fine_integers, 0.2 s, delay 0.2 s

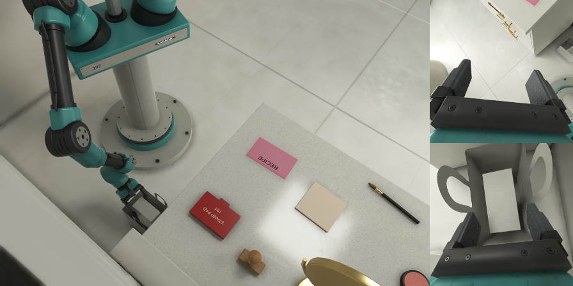R 499 -240 274, 64 23 -73, 34 -94 0, 80. L 469 289 1230, 71 6 -70, -43 -75 -50, 94. Camera 1127 -270 1756, -42 28 -86, 52 86 3
49910,-24036,27367,-27692,-4944,-10925,7957,46943,28896,123009,-24781,8999,-10031,9400

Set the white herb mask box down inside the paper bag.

47444,-24973,36067,-27689,-4960,-10923,9245,46940,28891,123012,-24780,8998,-10030,9400
